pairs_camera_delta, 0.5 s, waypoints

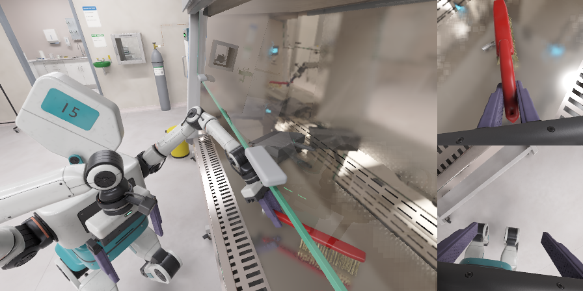R -205 270 518, 5 87 49, -53 44 -72, 128. L 207 255 692, 52 85 6, -61 41 -68, 23. Camera 629, -5 -87 -49

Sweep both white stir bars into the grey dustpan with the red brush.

R: position x=+0 y=+0 z=+0 | L: position x=+19 y=-8 z=+30 rotation rx=-0.5 ry=-5.9 rz=-3.9 grip=-23
